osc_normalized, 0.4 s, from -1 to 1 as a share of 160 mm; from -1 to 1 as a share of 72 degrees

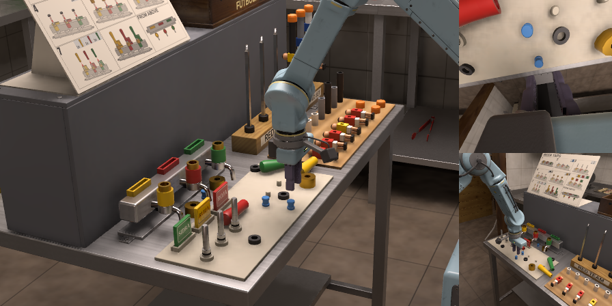R 542 -41 71, 0 0 -100, -1 -100 0, 26. Base. Camera 8 1260 741, 42 -82 -39, -89 -44 -4

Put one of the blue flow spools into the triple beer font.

[0.011, 0.008, -0.084, 0.000, 0.000, 0.000, 0.28, 0.000, 0.000, 0.000]
